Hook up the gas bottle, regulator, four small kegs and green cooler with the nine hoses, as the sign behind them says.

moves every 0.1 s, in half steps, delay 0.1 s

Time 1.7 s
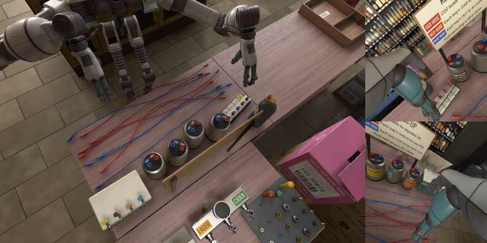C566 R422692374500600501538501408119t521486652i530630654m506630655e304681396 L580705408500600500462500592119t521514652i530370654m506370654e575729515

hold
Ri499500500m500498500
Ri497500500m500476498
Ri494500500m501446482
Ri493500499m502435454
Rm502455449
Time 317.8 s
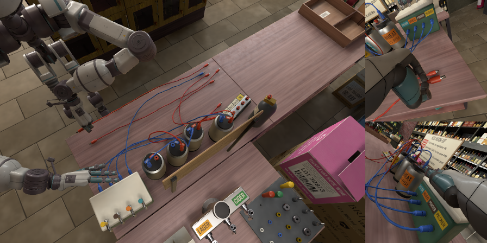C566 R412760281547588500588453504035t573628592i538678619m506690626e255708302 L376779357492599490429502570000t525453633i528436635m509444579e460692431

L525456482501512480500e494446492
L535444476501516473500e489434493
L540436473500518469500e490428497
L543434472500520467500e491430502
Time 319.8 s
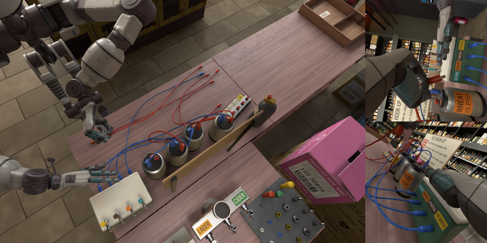C566 R412760281547588500588453504035t573628592i538678619m506690626e255708302 L430723325576555466516535592000t525452633i528436635m509444579e460654449

L564464467500520467500e518524540
L567476466500520467500e521534539
L567490464500520469500i504518488e519534532
L570504462498520467500e515530522
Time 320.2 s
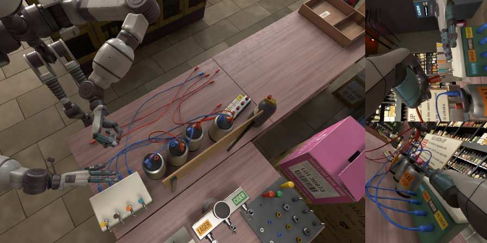C566 R412760281547588500588453504035t573628592i538678619m506690626e255708302 L444716317582536455536529589000t525452633i528436635m509444579e464659457

L570518462500520467500e511528513
L566526468501518471500e510532509
L557522471500516475500e509528506
L540518480500512484500e507520506
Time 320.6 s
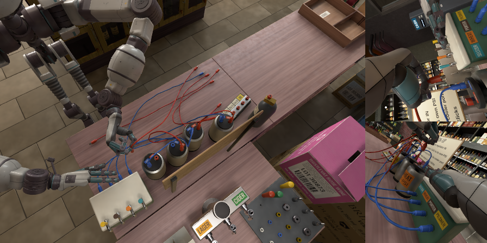C566 R412760281547588500588453504035t573628592i538678619m506690626e255708302 L458718309581518445552519583000t525452633i528436635m509444579e466665459

L524512488501508490500t502483491i504516489
L510504494500504494500t502487493i503513492m500500499
Lt501491496i502509495m500500498
Lm500500499
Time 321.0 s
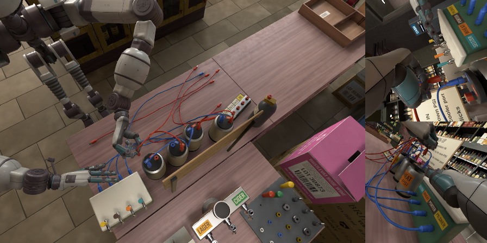C566 R412760281547588500588453504035t573628592i538678619m506690626e255708302 L462720306580512441558515580000t525452633i528436635m509444578e467668460

hold
Lm500500501
hold
hold
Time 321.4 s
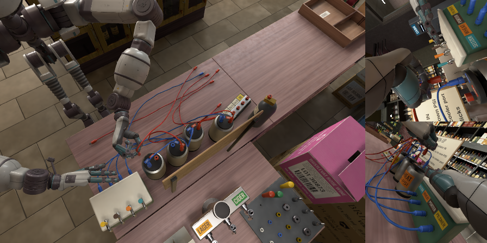C566 R412760281547588500588453504035t573628592i538678619m506690626e255708302 L462720306580512441558515580000t525452633i529436636m509444578e467668460

hold
hold
hold
hold
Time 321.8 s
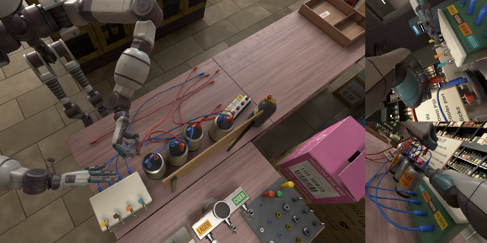C566 R412760281547588500588453504035t573628592i538678619m506690626e255708302 L462720306580512441558515580000t525452633i529436636m509444578e467668460

hold
hold
L509500498
L519500499
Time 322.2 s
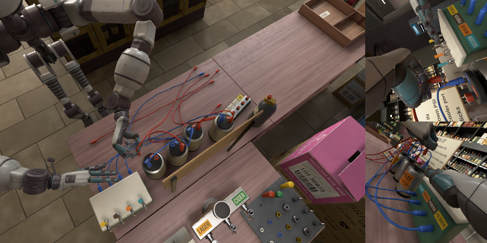C566 R412760281547588500588453504035t573628592i538678619m506690626e255708302 L462720306580512441558515580000t525452633i529436636m509444578e467668460

L533502498
L548502498
L561504495e504510509
L565506496e504512509
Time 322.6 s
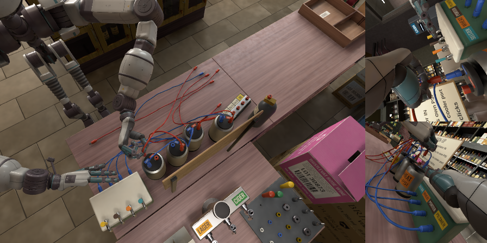C566 R412760281547588500588453504035t573628592i538678619m506690626e255708302 L470720306580512441557515581000t525452633i529436636m509444578e468670462

L555510496t500489494i501511493e504510509
L542514499502500499500t501487493i502512492e503516503
L523508498t501485492i501514490e502510501
L510512501t501484491i502516489e502510501
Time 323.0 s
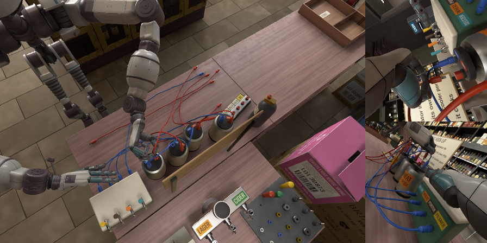C566 R412760281547588500588453504035t573628592i538678619m506690626e255708302 L481722305580512441558514581000t525452633i528436636m509444578e468672463

L504502499t502482490i504517488e501504498
Lt502481489i503518487
hold
hold
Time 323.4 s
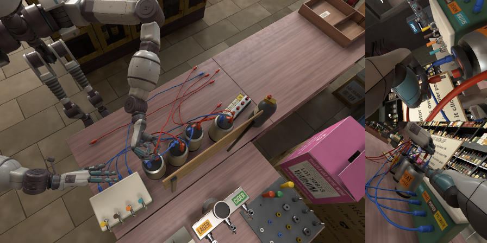C566 R412760281547588500588453504035t573628592i538678619m506690626e255708302 L482723305580512441557514581000t525452633i528436635m509444578e469674463

hold
hold
hold
hold
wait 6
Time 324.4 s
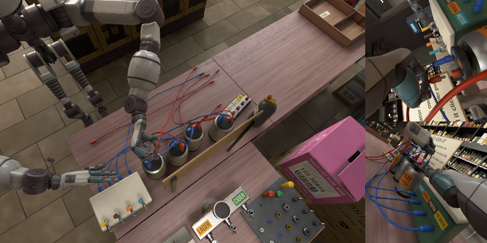C566 R412760281547588500588453504035t573628592i538678619m506690626e255708302 L481723305580512441557514581000t525452633i529436635m509444578e469674463

hold
hold
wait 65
Li503518488
hold
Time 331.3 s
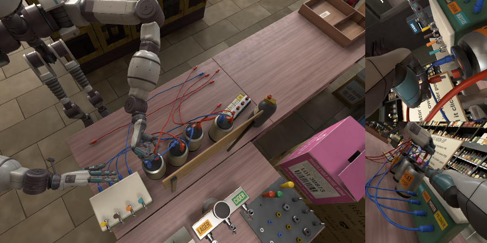C566 R412760281547588500588453504035t573628592i538678619m506690626e255708302 L481723305580512441557514581000t525452633i529436635m509444578e469674463

hold
hold
hold
hold
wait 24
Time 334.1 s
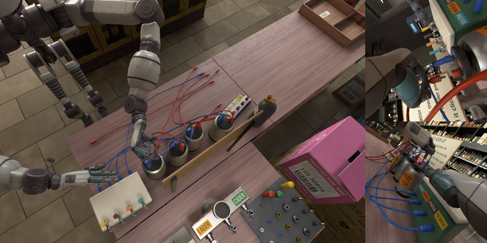C566 R412760281547588500588453504035t573628592i538678619m506690626e255708302 L481723305580512441557514581000t525452633i528436635m509444578e469674463

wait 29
L500502500
L499504502
L501508504
L500510506
L498512506
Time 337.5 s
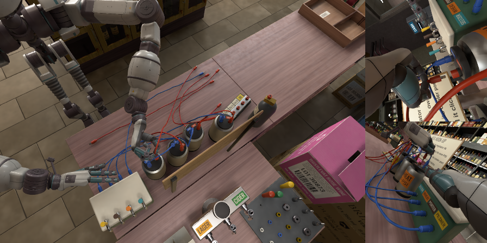C566 R412760281547588500588453504035t573628592i538678619m506690626e255708302 L481724305580512441557514581000t525452633i528436635m509444578e469674464

L498512506
L499512504
L500510500
L500508500
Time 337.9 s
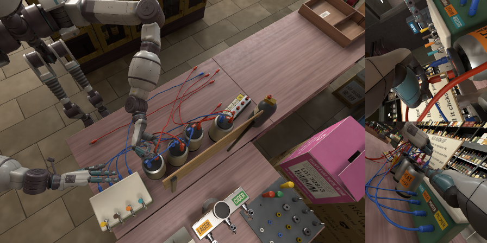C566 R412760281547588500588453504035t573628592i538678619m506690626e255708302 L481726306580512441557514581000t525452633i528436635m509444578e469676465

L500508500
L500510500e499500496
L499512498
L499512498
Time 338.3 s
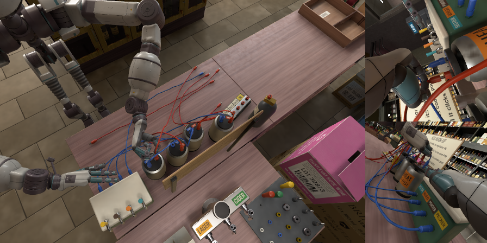C566 R412760281547588500588453504035t573628592i538678619m506690626e255708302 L481728306580512441558514581000t525452633i528436635m509444578e469677464

L501514498
L501514498
hold
hold
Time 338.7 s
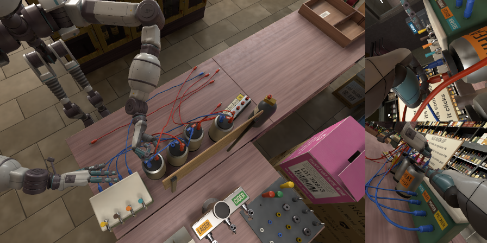C566 R412760281547588500588453504035t573628592i538678619m506690626e255708302 L481729306580512441557514581000t525452633i528436635m509444578e469678463

L502502501
hold
hold
hold
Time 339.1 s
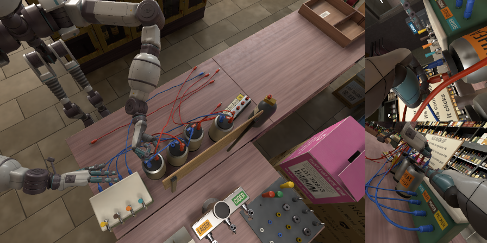C566 R412760281547588500588453504035t573628592i538678619m506690626e255708302 L481729306580512441557514581000t525452633i528436635m509444578e469677463

hold
hold
L502498501
L502494501
L500488500
